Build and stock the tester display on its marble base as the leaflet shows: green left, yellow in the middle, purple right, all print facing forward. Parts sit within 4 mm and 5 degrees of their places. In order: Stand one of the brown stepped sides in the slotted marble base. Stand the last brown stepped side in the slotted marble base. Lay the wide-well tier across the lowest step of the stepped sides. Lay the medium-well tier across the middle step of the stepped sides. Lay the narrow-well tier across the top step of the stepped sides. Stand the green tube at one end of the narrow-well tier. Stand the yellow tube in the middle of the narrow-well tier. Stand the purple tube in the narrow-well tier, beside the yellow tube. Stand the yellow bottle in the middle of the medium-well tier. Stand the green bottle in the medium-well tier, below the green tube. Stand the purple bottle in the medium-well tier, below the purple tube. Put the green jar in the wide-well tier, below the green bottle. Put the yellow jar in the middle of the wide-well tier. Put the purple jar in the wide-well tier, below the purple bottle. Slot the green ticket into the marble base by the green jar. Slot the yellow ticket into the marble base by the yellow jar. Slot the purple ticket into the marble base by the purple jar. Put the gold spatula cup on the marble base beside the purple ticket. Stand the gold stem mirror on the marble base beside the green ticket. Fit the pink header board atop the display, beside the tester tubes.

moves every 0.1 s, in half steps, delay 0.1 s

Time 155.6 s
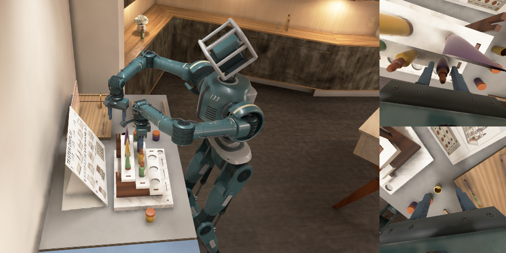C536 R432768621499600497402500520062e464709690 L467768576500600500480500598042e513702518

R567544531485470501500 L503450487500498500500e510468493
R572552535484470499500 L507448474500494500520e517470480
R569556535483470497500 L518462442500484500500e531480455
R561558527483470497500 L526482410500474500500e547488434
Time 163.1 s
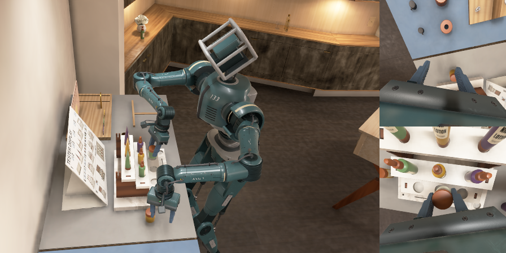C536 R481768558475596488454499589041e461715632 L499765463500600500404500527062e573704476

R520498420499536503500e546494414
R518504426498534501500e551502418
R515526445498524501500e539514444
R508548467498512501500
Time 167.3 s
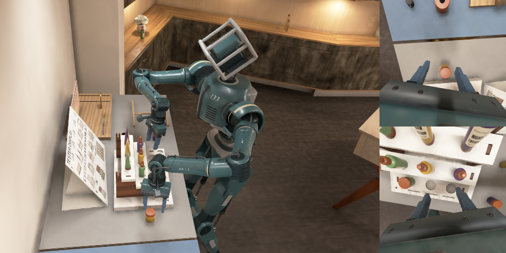C536 R478763572486599493445498583062e458715642 L490779486498598483401500511062e563706478

R449500593505466493500e497498614 L484556544489490501500
R446506592506466495500e505502607 L493550521
R442504590507464496500e512498599 L498530505
R443504587507464496500
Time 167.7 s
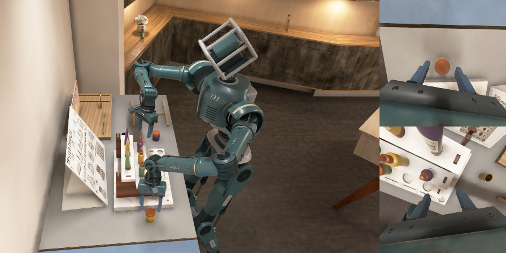C536 R467763593493600494425499566062e457714667 L487790494500597476400501505062e553709481

R443504587506466495500 L500498500
R443508591506468495500
R443508591507468496500
R450508588508468498500 L500500500
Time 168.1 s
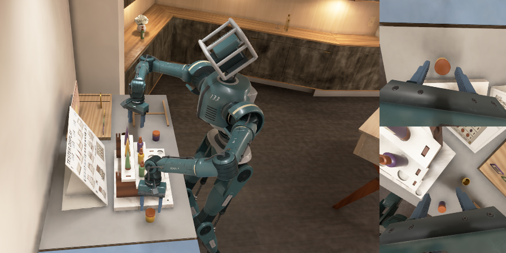C536 R455764612498600497411500546062e462715686 L487790494499597477400501506062e553709481

R459506574508470498500
R467506559506476499500
R481504534
hold
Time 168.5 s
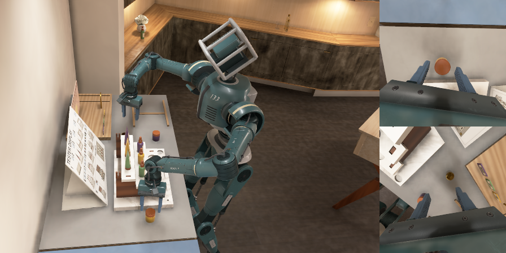C536 R447766627500600501404500528062e467715697 L487790494499597477400501506062e553709481

R500500500500498500500
hold
hold
L499522498
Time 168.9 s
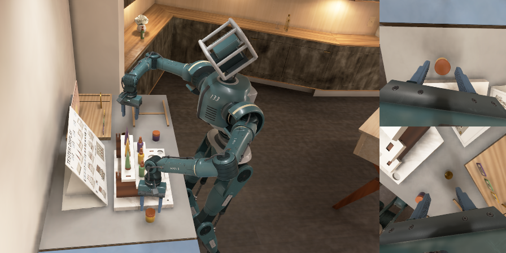C536 R447766627500600501404500527062e468715698 L487790494499597477400501506062e553709481

L499544498501502502500
R499500498 L499550498
L498540501
L498522501
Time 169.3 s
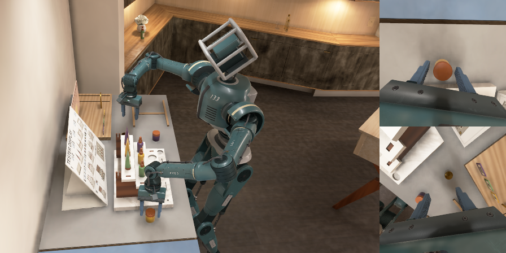C536 R447766627500600501404500527062e468715698 L487798493499597477400500506062e552713481

hold
hold
L500500500500500500460
L500500500500500500460
L500500500500500500460
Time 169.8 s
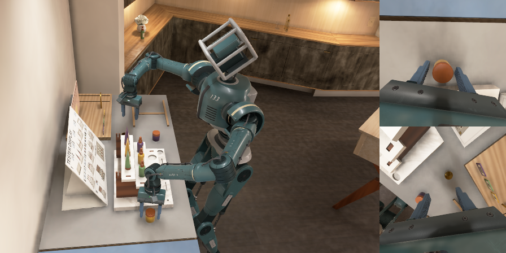C536 R447766627500600501404500527062e468715698 L486800493498597477400500506061e551714482

L500500500500500500460
L500500500500500500460
L500500500500500500490
L500500500500500500490
L500500500500500500490
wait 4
L500488500
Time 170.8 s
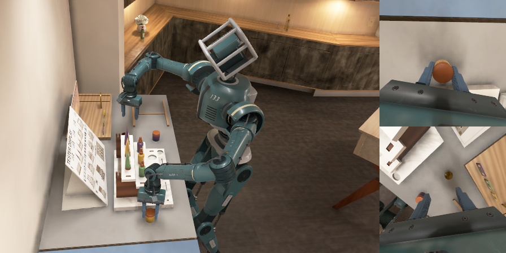C536 R447766627500600501404500527062e468715698 L486800493498597477400500506041e551714482

L500478500
L500472500
L500476500
L500486500
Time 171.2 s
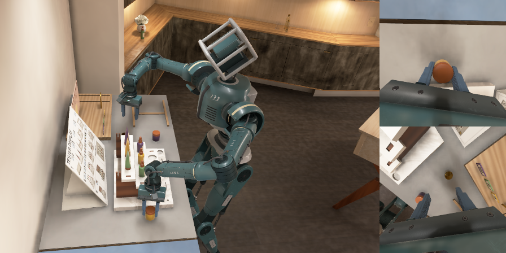C536 R447766627500600501404500527062e468715698 L486795493498597477400500506041e552713481

hold
hold
L503478505500504500500
L507458514500508500500e512474496
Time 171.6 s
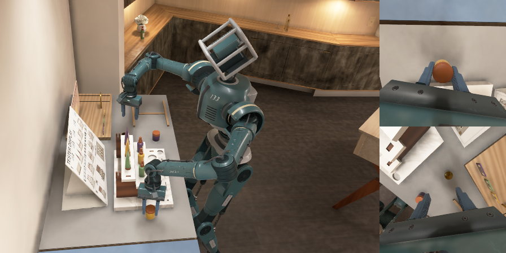C536 R447766627500600501404500527062e468715698 L487795494499597477400500507041e553712481

Re499494498 L511456526498520501500
L515466535497530499500
L517470538499536498500
L515470539500536500500
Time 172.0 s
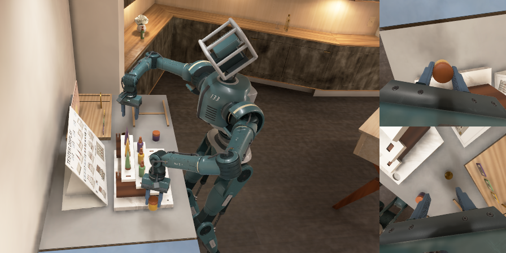C536 R447766627500600501404500527062e468714698 L489786500494597477403500524041e555707480

L513470543500536500500
L512470546500536500500
L508470547498538501500
L504470547498536501500
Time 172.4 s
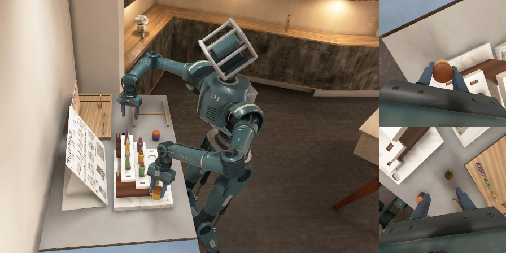C536 R447766627500600501404500527062e468714698 L492779509487597479413500549041e558705479

L500472549500536500500
L497474551500536500500
L496476554498536501500e479482511
L491478554498536501500
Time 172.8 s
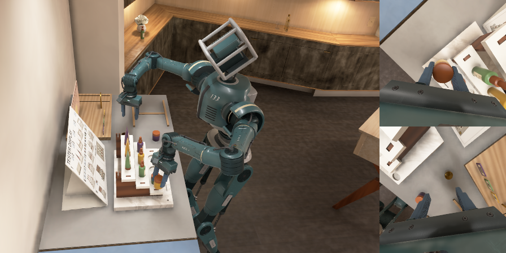C536 R447766627500600501404500527062e468714698 L492773519482597482429500571041e557702480

L489484553498536501500
L487488554500538500500
L486490552500538500500
L487492549500536500500
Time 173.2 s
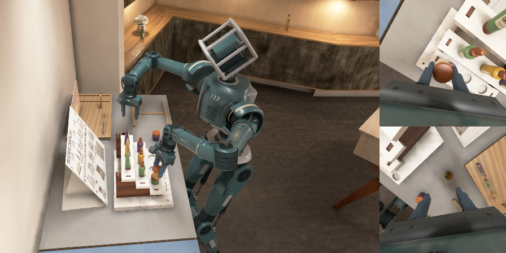C536 R447766627500600501404500527062e468714698 L490770531477596487452500588041e552700483

L487494549499536503500
L487494549499536503500e474490515
L489494548501536502500
L489494548500536500500
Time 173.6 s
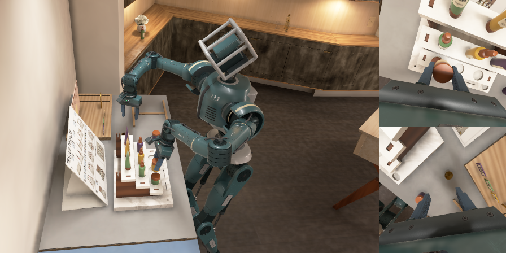C536 R447766627500600501404500527062e468714698 L487769541473596493477500597041e546698485

L489494548499536503500
L490496547499536503500
L492498547501538502500
L493506544500536500500
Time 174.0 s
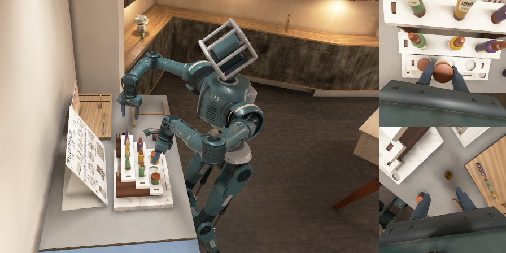C536 R447766627500600501404500527062e468714698 L485768552470596501504500600041e541698489

L496524531500522500500
L499544521e478518514
L500566509e483530506
L499572503e484538508
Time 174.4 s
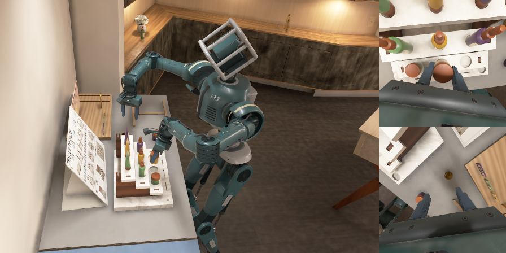C536 R447766627500600501404500527062e468714698 L484774558471596505517500598041e536700491

L500548500
L500518500
hold
hold
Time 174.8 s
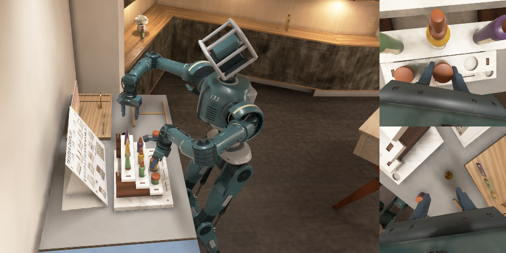C536 R447766627500600501404500527062e468714698 L484783558471595505517500599041e534706492

L502508499498500501500
L504514498
L504514500
L505508502
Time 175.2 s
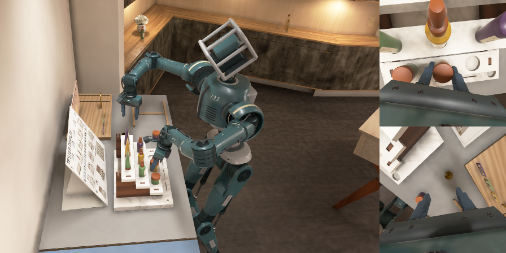C536 R447766627500600501404500527062e468714698 L484785558470595504517501599041e533707492

L505504502501500497500
L503502501501500493500
L500502500502500490500
L498502501502500490500
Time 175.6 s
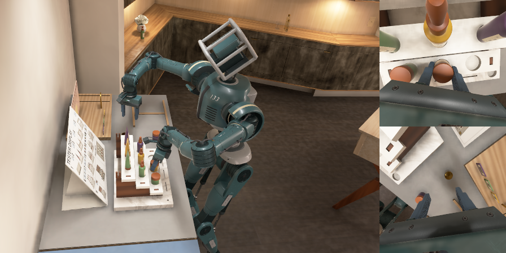C536 R447766627500600501404500527062e468714698 L485786558473596504517500599041e533708493

hold
hold
L499500498
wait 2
L500506500
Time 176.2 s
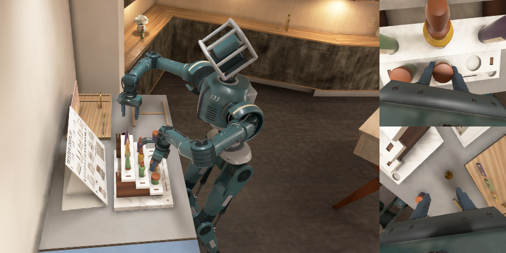C536 R447766627500600501404500527062e468714698 L484786558476597505517499599041e532708493

L501510502498502501500
L501508502
L501502502500500500514
L500502500500500500513
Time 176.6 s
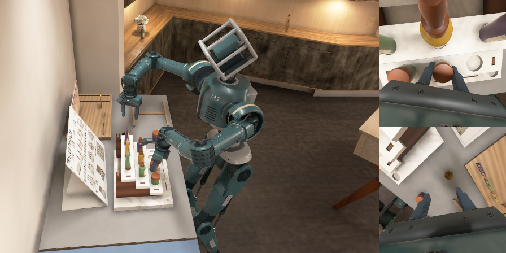C536 R447766627500600501404500527062e468714698 L484787558476597504518500598041e532708494

hold
hold
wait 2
R513506503498486501500 L500464500
R525510505494472501500 L501430497
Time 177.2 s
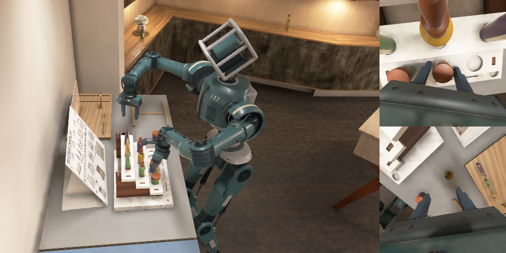C536 R447766627500600501404500527062e468714698 L484788558476597504518500598054e532708494

R532512506492466502500 L507418479499496498500e528448484
R532514506494464501500 L516426456498490496500
R532516506494464501500 L526444427498482492500
R532516506493466499500 L534464407499476489500
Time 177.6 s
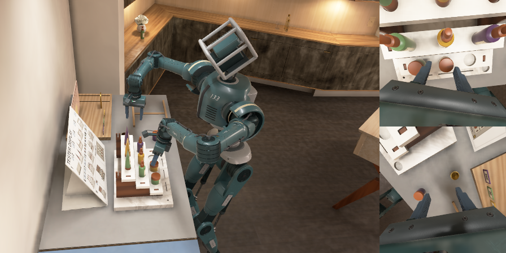C536 R453768628500600497400500504062e471715703 L486772554476597503515500599054e538699490

R535516507493466499500 L538472398501472488500
R539516507493466499500 L538476398501472488500e584490467
R542520508494466496500 L537480396501474488500
R543522510494466496500 L539486395501476488500
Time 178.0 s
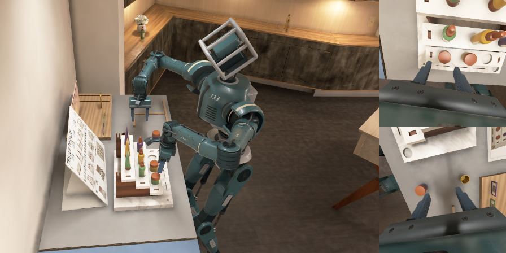C536 R461772629502600491402500478062e475716708 L493765533484599500495500600054e556697481

R543524510494464496500 L539494395501474488500
R540524509492466497500 L539500395501474488500
R539524510494466496500 L539504395503474487500
R536524509494466496500 L538508398503474487500
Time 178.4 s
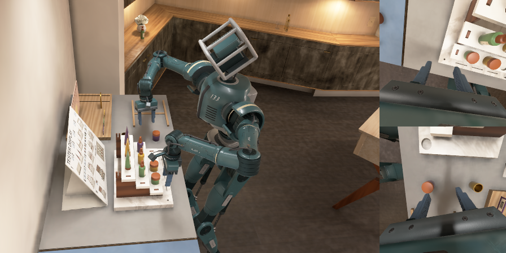C536 R470777631507599487411501454062e479717712 L502763510492600499477499597054e573700477

R536524509494466496500 L533508414502476490500e539506498
R536526509496464496500 L525506434501480493500
R534528510496464496500 L513502464501490497500
R530530507495468494500
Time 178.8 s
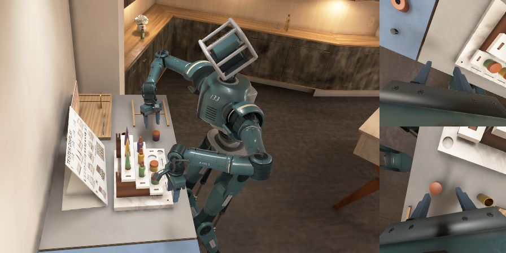C536 R478782633514598486427501432062e482719714 L508765492499600500460499592054e582702476

R522536504497480495500 L499500498
R513538503499492498500
R505524502
hold
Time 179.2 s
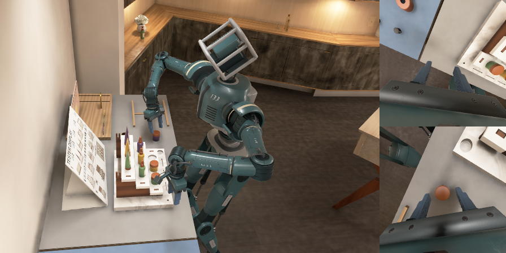C536 R483789635519597486439501421062e482721715 L509765490500600501459499591054e583702476

R500500500
hold
R498504501
R498524501500498500500e495502494
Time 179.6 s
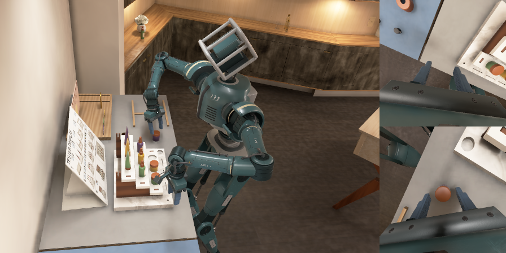C536 R483791635519597486438501421062e483721715 L509765490500600501459499591054e583702476

R501544502502496499500e490508489
R500546500
R500540500
R500522500
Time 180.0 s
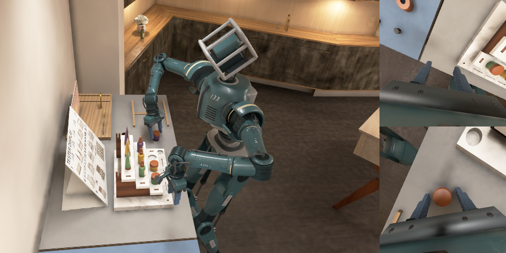C536 R483799635520597487440502420062e481723713 L509765490500600500459499591054e583702476

R500506500
hold
R502500499500498500460
R500500500500498500460
R500500500500500500460
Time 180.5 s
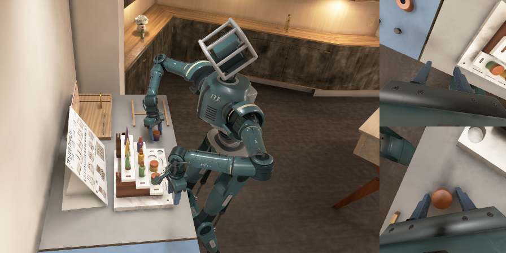C536 R483801635520597488440502420059e481724712 L509765490500600501459499591054e583702476

R500500500500502500460
R500500500500500500460
R500500500500500500490
R500500500500500500490
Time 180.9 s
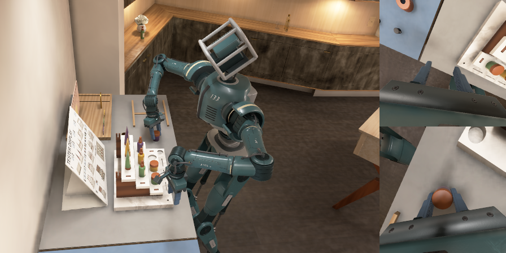C536 R483801635520597488440502420041e481724712 L509765490500600501459499591054e583702476

R500500500500500500490
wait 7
R502500499
hold
hold
hold
R500488500
R500478500
R500474500
R501476502
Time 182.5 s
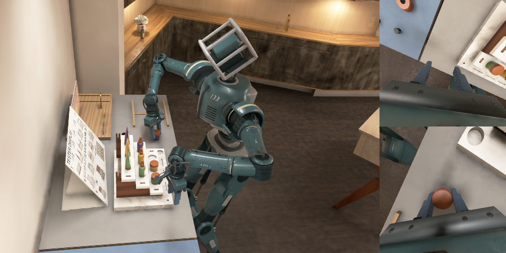C536 R483798635520597487440502420041e481723713 L509765490500600501459499591054e583702476

R500484500
hold
R500500500
hold
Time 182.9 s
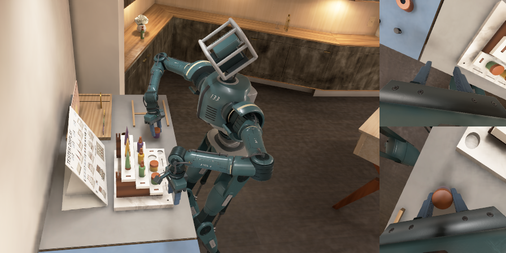C536 R483795635520597488440502420041e481722713 L509765490500600501459499591054e583702476

R499498498500502500500
R493490486500516500500
R484482472500530500500
R481478467500536500500
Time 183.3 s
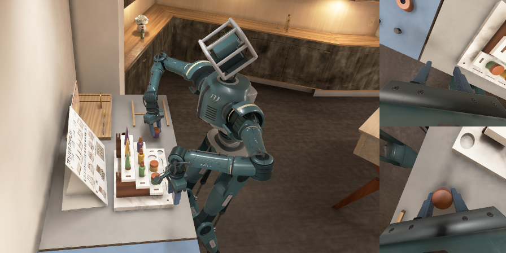C536 R482794633519597486434502425041e481722713 L509765490500600500459499591054e583702476

R480476465498536501500
R482478464497538499500
R484478463497538499500
R486476462498538501500
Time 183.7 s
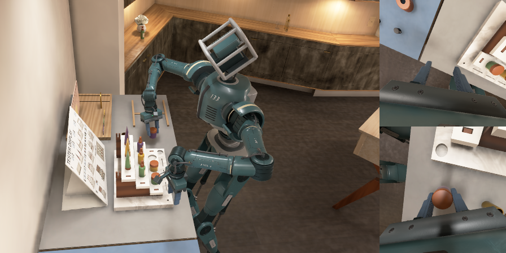C536 R478789625514597481416501446041e478722710 L509765490500600500459499591054e583702476

R487474462498536501500
R491474460498536501500e477494471
R493474459498538501500e476494470
R496474457498538501500
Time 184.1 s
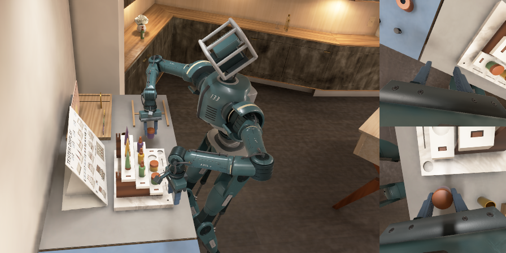C536 R475784617507597477404500471041e474723705 L509765490500600500459499591054e583702476

R499476458500538500500
R502478459500538500500
R503478461498536501500
R503480462498536501500
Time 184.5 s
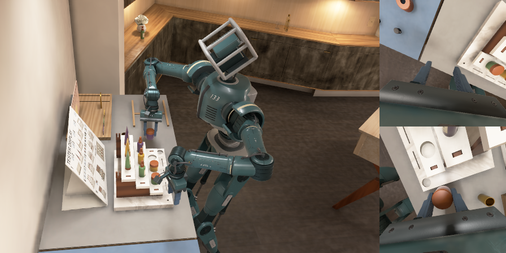C536 R475779608499597476400499499041e468723697 L509765490500600500459499591054e583702476

R504482464498538501500
R507482465498538501500
R507482465498538501500
R507484465498538501500
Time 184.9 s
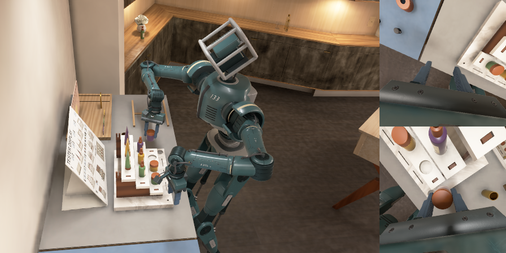C536 R476775600491597476403498526041e464724687 L509765490500600500459499591054e583702476

R507486465498538501500
R507486465498538501500
R507486465500536500500
R506486463500536500500
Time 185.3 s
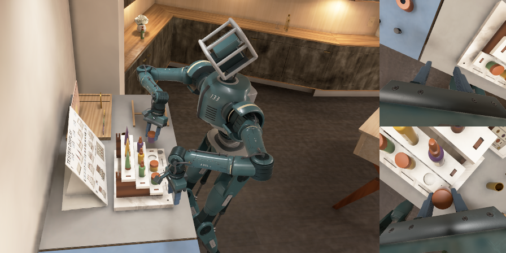C536 R478772593483596479415497552041e460725676 L509765490500600500459499591054e583702476

R507488465498538501500
R505490466499538503500e493492437
R505492466499536503500
R505496466498536501500
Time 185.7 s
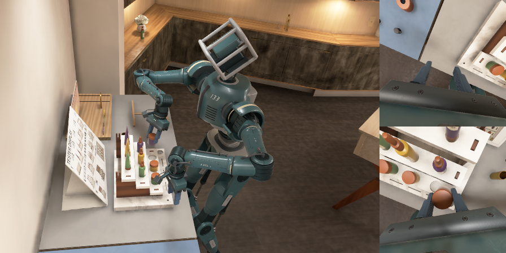C536 R479769584476596485435496576041e458724659 L509765490500600500459499591054e583702476

R504504469498536501500
R503522476500524500500
R503540483
R503562492
